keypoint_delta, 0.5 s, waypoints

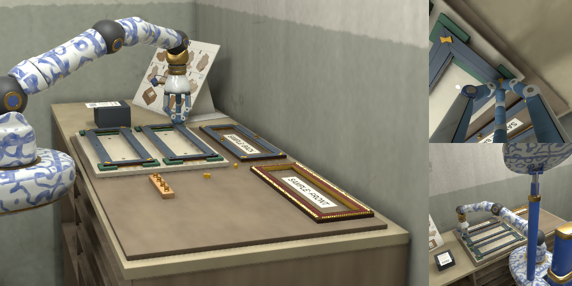R -120 497 2261, 0 100 0, 87 0 49, 3, tips 0 -9 147, 9 5 147, -8 4 146. Base. Camera 554, 0 25 97, 100 0 0

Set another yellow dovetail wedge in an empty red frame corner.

R500500500493501497507501504t500496500i503502500m497502500 B500500500
